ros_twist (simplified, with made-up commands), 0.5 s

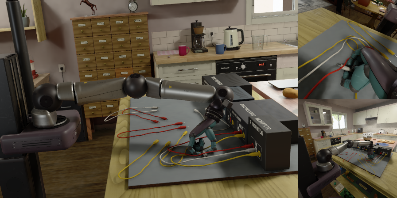R 631 -192 8, 5 -39 -92, -99 -13 0, 10, tips 18 29 106, 18 65 108, 6 43 74, -10 40 66, -21 39 59. Base. Camera 424 -1254 547, 2 96 -28, 100 -5 -8

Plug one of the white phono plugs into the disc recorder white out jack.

twist: {linear: {x: 0.000, y: -0.003, z: -0.003}, angular: {x: 0.00, y: 0.00, z: 0.00}}
gripper: {position: 0.001}
thumb: {thumb_x: 0.000, thumb_y: 0.005, thumb_z: 0.000}
index: {index_x: 0.002, index_y: -0.014, index_z: 0.000}
middle: {middle_x: 0.000, middle_y: 0.000, middle_z: 0.000}
ring: {ring_x: 0.000, ring_y: 0.000, ring_z: 0.000}
little: {little_x: 0.000, little_y: 0.000, little_z: 0.000}
cmd_vel: {linear: {x: 0.000, y: 0.000}, angular: {z: 0.000}}
